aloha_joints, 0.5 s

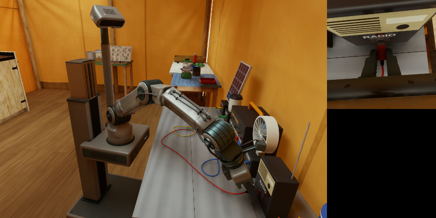R joints 37 51 -3 51 32 58 -60, 705 -396 50, 55 9 -83, 15 -99 -1, 16. Torso joints 332. Base. Camera 549 -934 511, -22 90 -37, 97 25 2
[0.651, 0.889, -0.050, 0.893, 0.555, 1.015, -1.043, 0.14, 0.332, 0.000, 0.000, 0.000]

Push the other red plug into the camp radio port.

[0.639, 0.944, -0.044, 0.802, 0.562, 1.026, -1.008, 0.06, 0.332, 0.000, 0.000, -0.001]
